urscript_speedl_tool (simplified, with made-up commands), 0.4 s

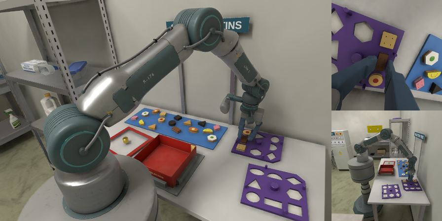R 283 576 754, -12 99 6, -85 -13 50, 26. Base. Camera 611, -5 48 88, 99 11 0

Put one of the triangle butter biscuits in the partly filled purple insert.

speedl(in_tool([-0.004, 0.071, -0.050, 0.00, 0.01, -0.09]), a=5)
rq_move(136)
set_base([0.000, 0.000, 0.000])
